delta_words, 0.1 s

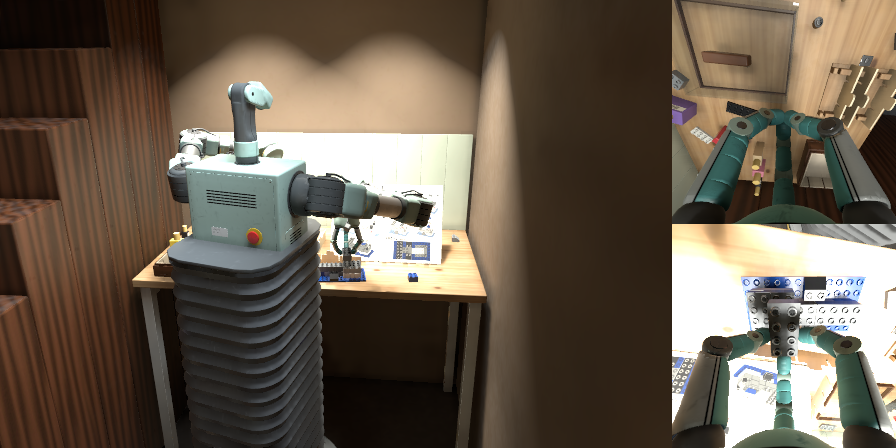R 30 714 1693, 0 100 0, -87 0 48, 32, tips 0 -25 146, 22 13 147, -18 11 145. L -246 641 1893, 0 100 1, 49 0 -87, 0, tips 0 8 146, 8 -3 147, -6 -4 147. Base. Camera 810, 0 34 94, 100 1 0

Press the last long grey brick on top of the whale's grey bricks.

R right 1 up 1 close 15t500505498i497496498m500499500 L right 0t500496499i495503497m505503497 B500500500
